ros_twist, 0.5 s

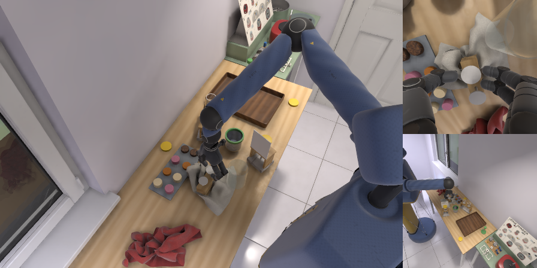R 604 44 97, -1 0 -100, -99 -10 1, 45, tips 0 -35 158, 15 33 160, -15 33 160. Base. Camera 27 481 1294, 51 -34 -79, -56 -83 0

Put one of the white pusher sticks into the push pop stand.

twist: {linear: {x: -0.001, y: 0.000, z: -0.003}, angular: {x: 0.00, y: 0.00, z: 0.00}}
gripper: {position: 0.043}
thumb: {thumb_x: 0.000, thumb_y: 0.007, thumb_z: 0.000}
index: {index_x: 0.000, index_y: -0.008, index_z: 0.000}
middle: {middle_x: 0.000, middle_y: -0.008, middle_z: 0.000}
cmd_vel: {linear: {x: 0.000, y: 0.000}, angular: {z: 0.000}}
